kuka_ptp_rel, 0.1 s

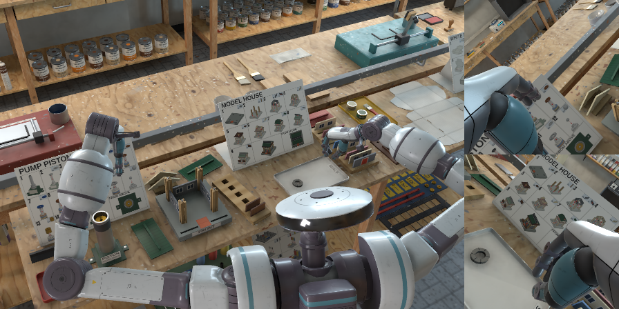R joints 129 68 -91 105 96 -48 -5, 775 -292 125, 12 9 -99, 75 64 15, 8, tips 21 44 153, 33 72 154, 9 72 154. L joints 101 79 -33 104 80 -91 20, 661 540 304, 0 0 -100, -100 0 0, 119, tips 22 14 152, 30 -130 154, 6 -130 154. Torso joints 337. Camera -663 388 1449, 74 -14 -66, -16 -99 3

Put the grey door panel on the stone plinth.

R: PTP_REL {A1 0.81, A2 1.24, A3 -1.06, A4 -0.80, A5 -0.73, A6 0.43, A7 1.25}
R: GRIP(7.2)
L: PTP_REL {A1 0.12, A2 -0.01, A3 0.05, A4 0.03, A5 0.02, A6 -0.11, A7 0.02}
